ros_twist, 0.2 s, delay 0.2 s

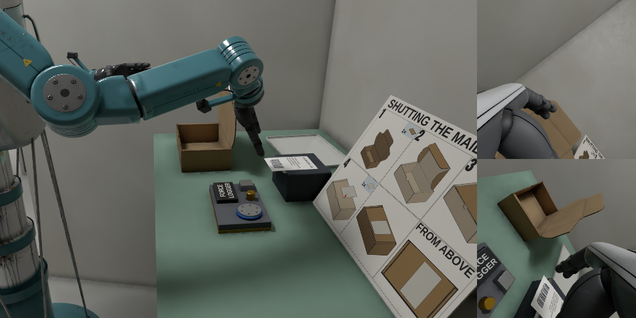R 588 -249 166, 36 -5 -93, 20 98 3, 96, tips 15 -12 123, 21 103 125, 4 106 126. L 350 193 228, 31 -93 18, -94 -33 -11, 96, tips 15 12 123, 21 -106 124, 4 -106 125. Base. Camera 298 -1008 476, 29 87 -40, 95 -30 4

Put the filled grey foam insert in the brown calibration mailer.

right_twist: {linear: {x: -0.024, y: -0.034, z: -0.017}, angular: {x: 0.02, y: 0.17, z: -0.56}}
right_gripper: {position: 0.096}
right_thumb: {thumb_x: 0.000, thumb_y: 0.000, thumb_z: 0.000}
right_index: {index_x: 0.000, index_y: 0.000, index_z: 0.000}
right_middle: {middle_x: 0.000, middle_y: 0.000, middle_z: 0.000}
left_twist: {linear: {x: 0.000, y: 0.000, z: 0.000}, angular: {x: 0.00, y: 0.00, z: 0.00}}
left_gripper: {position: 0.096}
left_thumb: {thumb_x: 0.000, thumb_y: 0.000, thumb_z: 0.000}
left_index: {index_x: 0.000, index_y: 0.000, index_z: 0.000}
left_middle: {middle_x: 0.000, middle_y: 0.000, middle_z: 0.000}
cmd_vel: {linear: {x: 0.000, y: 0.000}, angular: {z: 0.00}}
